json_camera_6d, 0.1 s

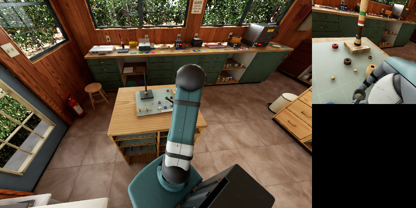R 144 11 929, -35 39 85, 68 -52 51, 10, tips 15 28 124, 15 64 125, 6 43 67. Base. Camera 723, 0 -70 -71
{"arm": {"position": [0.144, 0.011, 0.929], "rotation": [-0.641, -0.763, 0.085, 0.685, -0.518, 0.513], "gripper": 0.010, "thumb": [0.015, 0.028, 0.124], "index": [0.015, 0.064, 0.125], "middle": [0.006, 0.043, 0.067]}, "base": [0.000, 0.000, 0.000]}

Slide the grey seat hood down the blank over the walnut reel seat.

{"arm": {"position": [0.119, -0.027, 0.919], "rotation": [-0.669, -0.741, 0.062, 0.649, -0.541, 0.536], "gripper": 0.000, "thumb": [0.015, 0.033, 0.123], "index": [0.016, 0.060, 0.124], "middle": [0.006, 0.043, 0.067]}, "base": [0.000, 0.000, 0.000]}
